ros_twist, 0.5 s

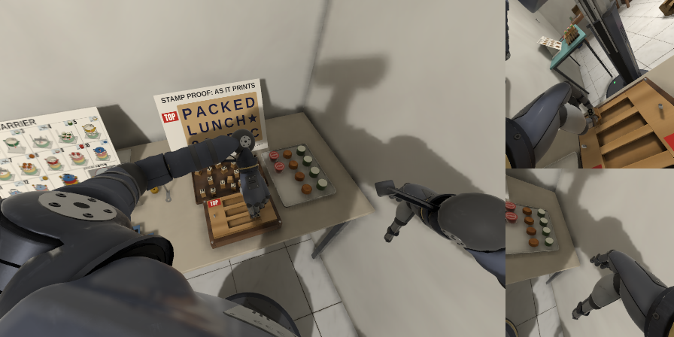R 458 -146 261, 0 0 -100, 100 0 0, 96, tips 15 -12 123, 21 106 124, 4 106 125, -13 107 122, -28 104 102. L 370 186 109, -8 -9 -99, 68 72 -12, 4, tips 15 -34 124, 15 -62 125, 7 -45 63, -10 -42 56, -22 -42 51. Base. Head 29 52. Camera 115 37 709, 53 30 -79, 49 -87 0

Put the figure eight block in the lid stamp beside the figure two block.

right_twist: {linear: {x: 0.000, y: 0.000, z: 0.000}, angular: {x: 0.00, y: 0.00, z: 0.00}}
right_gripper: {position: 0.096}
right_thumb: {thumb_x: 0.000, thumb_y: 0.000, thumb_z: 0.000}
right_index: {index_x: 0.000, index_y: 0.000, index_z: 0.000}
right_middle: {middle_x: 0.000, middle_y: 0.000, middle_z: 0.000}
right_ring: {ring_x: 0.000, ring_y: 0.000, ring_z: 0.000}
right_little: {little_x: 0.000, little_y: 0.000, little_z: 0.000}
left_twist: {linear: {x: 0.001, y: 0.003, z: -0.048}, angular: {x: 0.01, y: 0.02, z: 0.05}}
left_gripper: {position: 0.000}
left_thumb: {thumb_x: 0.000, thumb_y: 0.000, thumb_z: 0.000}
left_index: {index_x: 0.000, index_y: 0.000, index_z: 0.000}
left_middle: {middle_x: 0.000, middle_y: 0.000, middle_z: 0.000}
left_ring: {ring_x: 0.000, ring_y: 0.000, ring_z: 0.000}
left_little: {little_x: 0.000, little_y: 0.000, little_z: 0.000}
cmd_vel: {linear: {x: 0.000, y: 0.000}, angular: {z: 0.000}}
head: {pan: 0.00, tilt: 0.00}
